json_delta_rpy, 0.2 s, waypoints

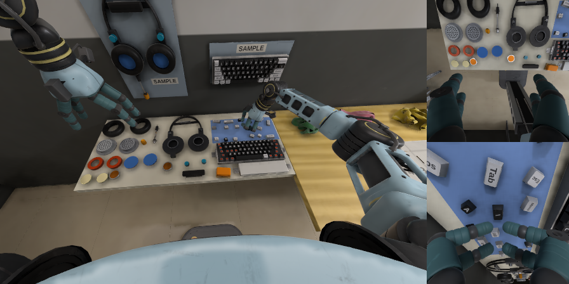R 584 -195 26, 6 35 -93, -99 17 0, 12, tips 18 -14 109, 19 14 109, -19 14 109, -19 -14 109. L 396 240 302, 0 0 -100, 0 -100 0, 112, tips 19 66 131, 19 -66 131, -19 -66 131, -19 66 131. Camera 126 -5 558, 57 -4 -82, -8 -100 0

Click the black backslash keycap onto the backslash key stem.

{"right": {"position": {"x": 0.2, "y": 0.2, "z": -13.7}, "thumb": {"thumb_x": 0.0, "thumb_y": -0.1, "thumb_z": -0.1}, "index": {"index_x": 0.0, "index_y": 0.2, "index_z": -0.3}, "middle": {"middle_x": 0.0, "middle_y": -0.2, "middle_z": -0.1}, "ring": {"ring_x": 0.0, "ring_y": 0.7, "ring_z": -0.1}}, "left": {"position": {"x": 0.2, "y": 0.0, "z": -0.2}}}
